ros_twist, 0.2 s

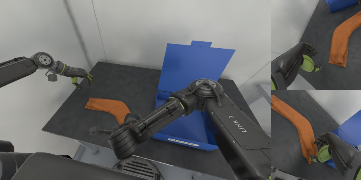R 272 80 851, 2 0 -100, 100 1 2, 47, tips 15 16 125, 21 78 125, 4 78 125, -12 78 122, -28 80 109. L 446 395 904, 0 1 -100, -68 73 0, 41, tips 15 -19 125, 21 -75 125, 4 -75 125, -13 -75 122, -28 -78 109. Base. Head 11 49. Camera 98 19 1342, 64 13 -75, 20 -98 0

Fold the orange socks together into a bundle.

right_twist: {linear: {x: 0.000, y: 0.002, z: -0.004}, angular: {x: 0.01, y: 0.01, z: 0.68}}
right_gripper: {position: 0.047}
right_thumb: {thumb_x: 0.000, thumb_y: 0.000, thumb_z: 0.000}
right_index: {index_x: 0.000, index_y: 0.000, index_z: 0.000}
right_middle: {middle_x: 0.000, middle_y: 0.000, middle_z: 0.000}
right_ring: {ring_x: 0.000, ring_y: 0.000, ring_z: 0.000}
right_little: {little_x: 0.000, little_y: 0.000, little_z: 0.000}
left_twist: {linear: {x: 0.042, y: 0.020, z: 0.030}, angular: {x: -0.01, y: 0.01, z: -0.65}}
left_gripper: {position: 0.041}
left_thumb: {thumb_x: 0.000, thumb_y: 0.000, thumb_z: 0.000}
left_index: {index_x: 0.000, index_y: 0.000, index_z: 0.000}
left_middle: {middle_x: 0.000, middle_y: 0.000, middle_z: 0.000}
left_ring: {ring_x: 0.000, ring_y: 0.000, ring_z: 0.000}
left_little: {little_x: 0.000, little_y: 0.000, little_z: 0.000}
cmd_vel: {linear: {x: 0.000, y: 0.000}, angular: {z: 0.00}}
head: {pan: 0.00, tilt: 0.00}
